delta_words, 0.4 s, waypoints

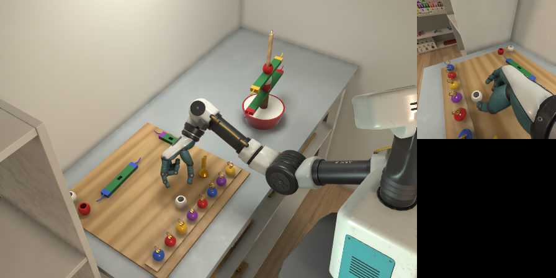R -95 993 825, 12 79 -60, -98 0 -20, 33, tips 15 14 125, 15 80 125, 6 44 74, -10 40 66, -21 39 60. Base. Camera 1074, 0 70 71, 100 0 0

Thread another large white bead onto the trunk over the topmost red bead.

R right 7 down 38 near 29 open 1t500499500i500500500m500500500r500499500l501500499 B500500500
